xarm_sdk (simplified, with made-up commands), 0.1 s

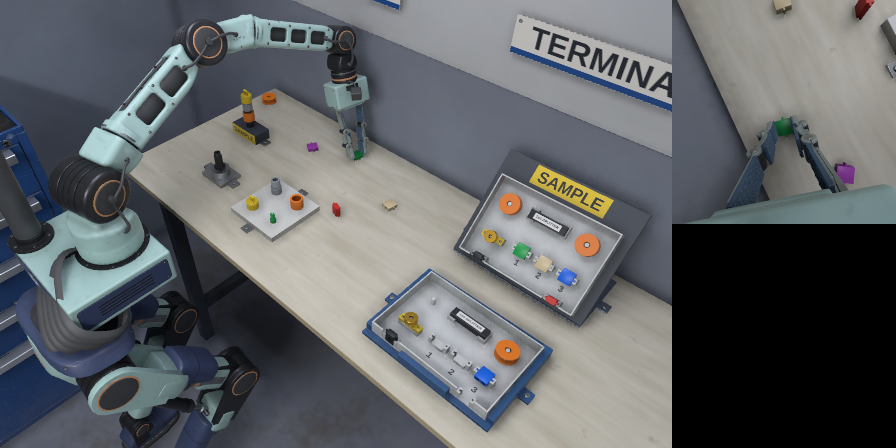R 671 -86 28, -6 -28 -96, -98 20 0, 26. Base. Camera -213 -900 905, 51 51 -69, 70 -71 -1
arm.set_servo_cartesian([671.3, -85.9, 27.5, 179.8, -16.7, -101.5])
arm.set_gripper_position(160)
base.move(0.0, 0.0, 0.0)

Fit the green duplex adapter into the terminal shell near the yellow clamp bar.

arm.set_servo_cartesian([670.8, -86.2, 31.5, 179.8, -16.7, -101.6])
arm.set_gripper_position(7)
base.move(0.1, -0.1, 0.0)
